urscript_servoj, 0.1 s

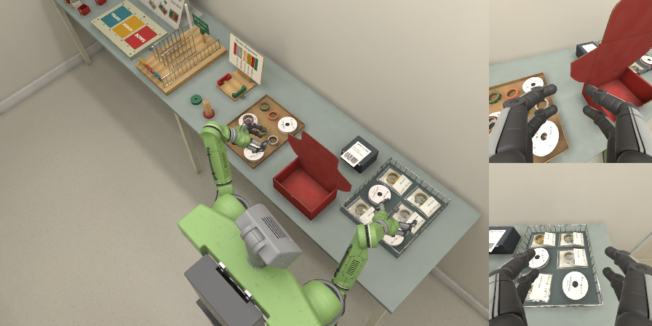R joints -11 -30 85 85 23 -102 129, 581 -140 205, 82 0 -58, 0 -100 0, 107, tips 18 -62 147, 18 61 147, -18 61 147, -18 -61 147. L joints 61 0 68 70 124 -149 105, 461 460 215, 74 -35 -57, -43 -90 1, 42, tips 18 29 147, 18 -29 146, -18 -29 146, -18 29 146. Torso joints 590. Base. Camera -215 -376 1789, 29 44 -85, 74 -67 -9
servoj([-0.1877, -0.5311, 1.4853, 1.4753, 0.4032, -1.7871, 2.2478]) # right
rq_move(39) # right
set_thumb([0.018, -0.062, 0.147]) # right
set_index([0.018, 0.061, 0.147]) # right
set_middle([-0.018, 0.061, 0.147]) # right
set_ring([-0.018, -0.061, 0.147]) # right
servoj([1.0654, -0.0025, 1.1848, 1.2261, 2.1600, -2.5998, 1.8277]) # left
rq_move(171) # left
set_thumb([0.018, 0.029, 0.147]) # left
set_index([0.018, -0.029, 0.146]) # left
set_middle([-0.018, -0.029, 0.146]) # left
set_ring([-0.018, 0.029, 0.146]) # left
set_torso([0.590])
set_base([0.000, 0.000, 0.0000])

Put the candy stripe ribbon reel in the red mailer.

servoj([-0.1882, -0.5171, 1.4936, 1.4708, 0.4141, -1.8102, 2.2564]) # right
rq_move(38) # right
set_thumb([0.018, -0.062, 0.146]) # right
servoj([1.0661, 0.0117, 1.1899, 1.2207, 2.1781, -2.6147, 1.8525]) # left
set_index([0.018, -0.029, 0.147]) # left
set_middle([-0.018, -0.029, 0.147]) # left
set_ring([-0.018, 0.029, 0.147]) # left
set_torso([0.575])
set_base([0.000, 0.000, -0.0004])
